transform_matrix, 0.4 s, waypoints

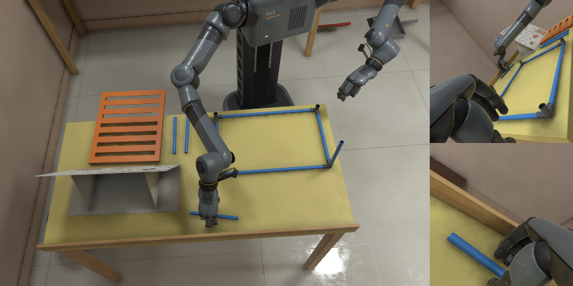R 699 -489 796, 1 1 -100, 90 -43 0, 29, tips 17 24 124, 26 69 125, 6 70 125, -13 40 66. L 425 147 881, 18 -38 -91, -38 82 -42, 35, tips 17 -21 123, 26 -72 124, 6 -72 125, -13 -40 67. Base. Camera 1135 -541 2051, -50 10 -86, 30 95 -6
right matrix: 0.426 0.905 0.006 0.699 0.905 -0.426 0.014 -0.489 0.015 -0.001 -1.000 0.796; gripper: 0.029; thumb: 0.017 0.024 0.124; index: 0.026 0.069 0.125; middle: 0.006 0.070 0.125; ring: -0.013 0.040 0.066
left matrix: -0.909 -0.376 0.178 0.425 -0.416 0.824 -0.384 0.147 -0.002 -0.423 -0.906 0.881; gripper: 0.035; thumb: 0.017 -0.021 0.123; index: 0.026 -0.072 0.124; middle: 0.006 -0.072 0.125; ring: -0.013 -0.040 0.067
base: 0.000 0.000 0.000

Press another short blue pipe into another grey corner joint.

right matrix: 0.425 0.905 0.004 0.699 0.905 -0.425 0.014 -0.489 0.014 -0.002 -1.000 0.790; gripper: 0.019; thumb: 0.017 0.030 0.124; index: 0.025 0.063 0.125; middle: 0.006 0.065 0.125
left matrix: -0.909 -0.377 0.178 0.425 -0.416 0.824 -0.383 0.146 -0.002 -0.422 -0.906 0.881; ring: -0.013 -0.041 0.066
